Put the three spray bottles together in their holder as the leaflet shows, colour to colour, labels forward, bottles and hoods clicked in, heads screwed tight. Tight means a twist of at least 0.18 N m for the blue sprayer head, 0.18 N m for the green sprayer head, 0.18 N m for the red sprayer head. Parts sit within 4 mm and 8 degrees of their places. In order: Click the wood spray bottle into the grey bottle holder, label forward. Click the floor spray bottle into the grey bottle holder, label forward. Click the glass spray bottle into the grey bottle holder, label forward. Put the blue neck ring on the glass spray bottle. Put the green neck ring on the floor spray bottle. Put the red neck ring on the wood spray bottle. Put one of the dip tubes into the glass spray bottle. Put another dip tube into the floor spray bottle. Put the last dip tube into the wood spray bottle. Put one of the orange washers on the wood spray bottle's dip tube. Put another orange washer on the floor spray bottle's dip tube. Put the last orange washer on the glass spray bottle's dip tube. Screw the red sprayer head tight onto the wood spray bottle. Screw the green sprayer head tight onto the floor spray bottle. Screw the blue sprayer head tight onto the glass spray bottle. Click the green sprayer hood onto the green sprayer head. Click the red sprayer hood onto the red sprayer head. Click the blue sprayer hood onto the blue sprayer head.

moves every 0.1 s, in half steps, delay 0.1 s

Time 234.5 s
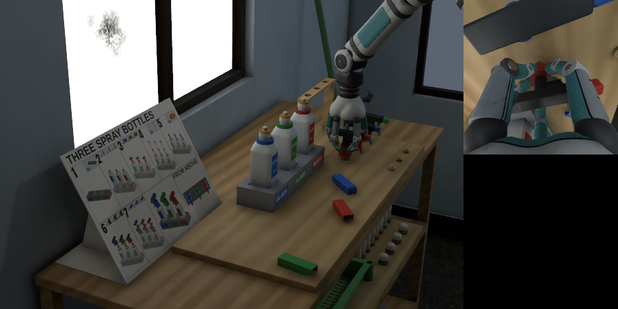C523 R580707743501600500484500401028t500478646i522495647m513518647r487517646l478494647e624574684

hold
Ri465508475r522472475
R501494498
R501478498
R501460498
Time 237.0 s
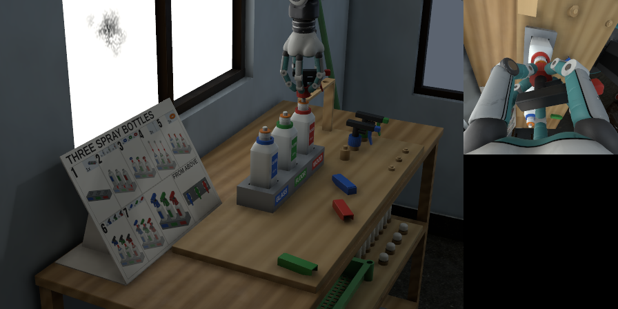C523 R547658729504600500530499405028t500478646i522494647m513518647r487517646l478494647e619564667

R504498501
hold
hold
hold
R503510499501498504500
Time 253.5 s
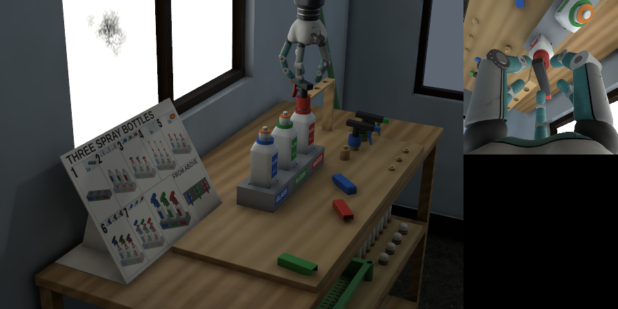C523 R548650728500600500414500551058t500463646i535488646m522530646r478530646l465488646e623560664

R503498499500398500500
R502500501500406500500
R503506499500440500500
R503518499500474500500
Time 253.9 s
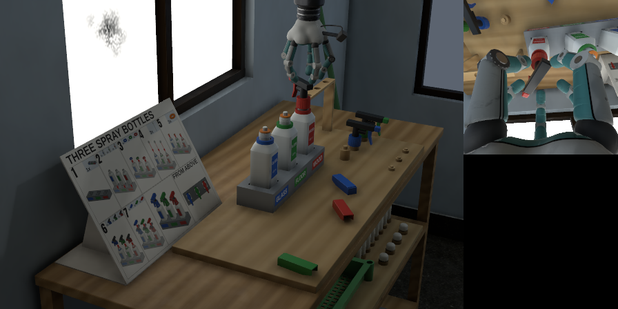C523 R548651728500600500401500489058t500463646i535488646m522530646r478530646l465488646e623560664

R502540501500492500500
R502556501500498500500
R501558503
R501548504t500502500i498501500m499499500r501499500l501500500
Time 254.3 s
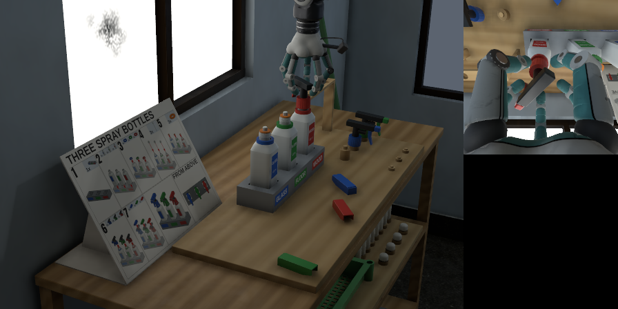C523 R548660728500600500401500485058t500463646i535488646m522530646r478530646l465488646e621562666

R500530506t500505500i495502500m497496500r503496500l504502500
R498514506t500508500i492503500m495494500r505493500l507503500
R499506502t500510500i490503500m494492500r506491500l510503500
R503502499t500511500i489503500m493491500r507491500l511503500
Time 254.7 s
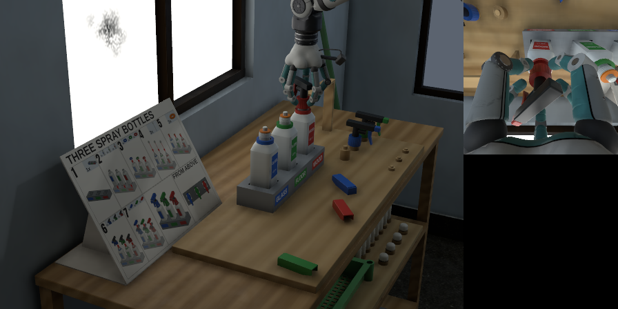C523 R547667729500600500401500485043t500471646i528491647m518525646r483524647l471491646e619565668

R503500499t500511500i489504500m493491500r507490500l511503500
Rt500510500i489503500m493491500r506491500l511504500
Rt500505497i492503496m496495497r505493496l507502497
Rt500515490i479507486m488484487r513481486l520507487
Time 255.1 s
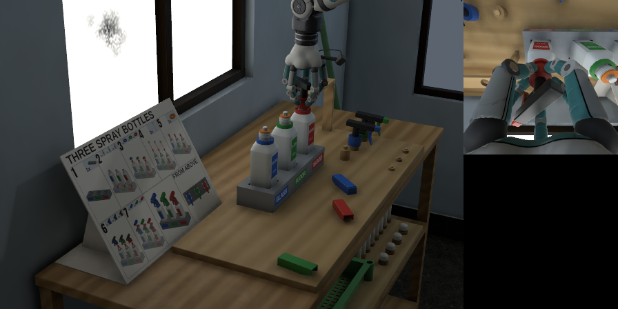C523 R547666729500600500401500485031t500477649i523493649m514519648r486520649l477493649e619565668

R502502501500510500500t500524484i468510475m481474477r520472475l532510476
R503500499500548500500t500519489i474508482m485480484r517477482l525508483
R503498499500584500500t500517490i475508484m486482486r515479484l524507485
R503498499500598500500t500519489i474509483m485480485r516477483l525507484
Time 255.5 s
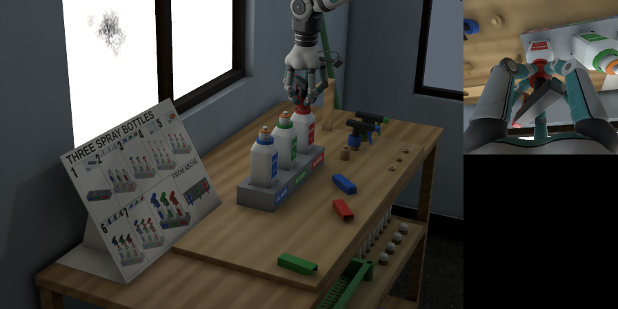C523 R547667729500600500402500519029t500478646i522493646m513517646r487519647l478493646e619565668

R503498499500600500500t500521488i471510480m483478482r518475480l528507481
R503498499500600500500t500523486i468511477m481475479r520472477l531508478
R503498499500600500500t500524485i466511475m480474477r521471475l533509476
R503498499500602500500l533508477
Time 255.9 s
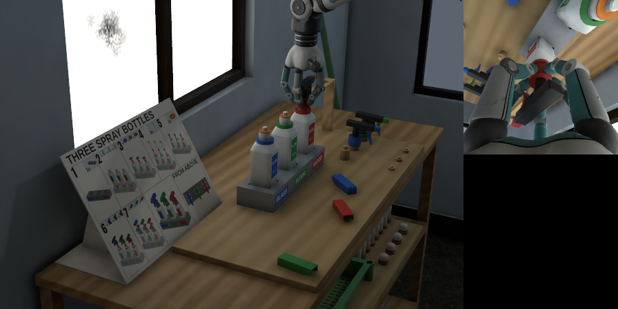C523 R547667729500600500435500576029t500478646i522493646m513517646r487519647l478494646e619565668

R503498499500602500500
R503498499500600500500
R503498499500600500500
R503498499500602500500
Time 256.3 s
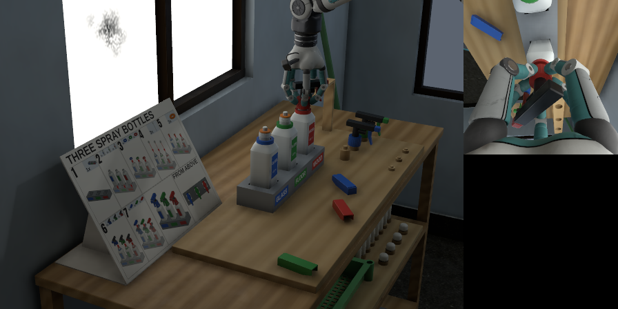C523 R547667729500600500516500599028t500479646i522493646m513517646r487519646l478494646e619565668

R503498499500596500500
R503496499502578501500
R503496499502560501500
R503496499500550500500m479475478r519471475l533506477
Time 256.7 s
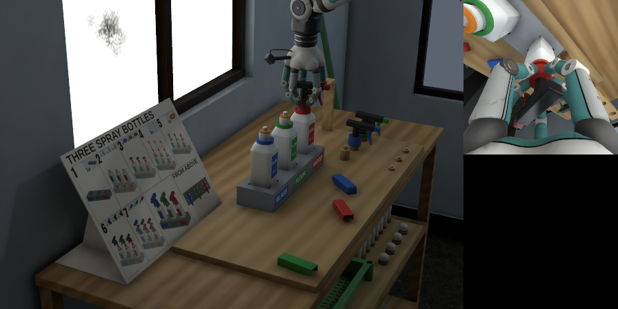C523 R547667729500600500566500575028t500479646i522493646m514517646r488519646l478494646e619565668

R503496499500544500500
R503496499500528500500m476477477r516470476l533503477
hold
Ri467514474m473479477r514469476l533500477
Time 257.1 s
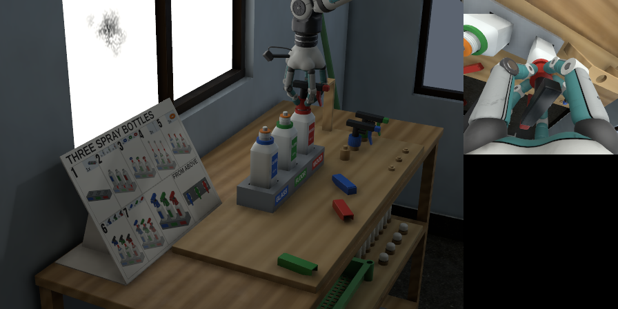C523 R547667729500600500583500556028t500479646i521491646m517515646r491520646l478496646e619565668

R502496501500502500500
Rt500517490i475511484m481483485r512477485l525501485
Rt500505498i492503497m494495497r503493497l508500497
Rt500499500i500499500m501500500r500501500l500501500
Rl499500500
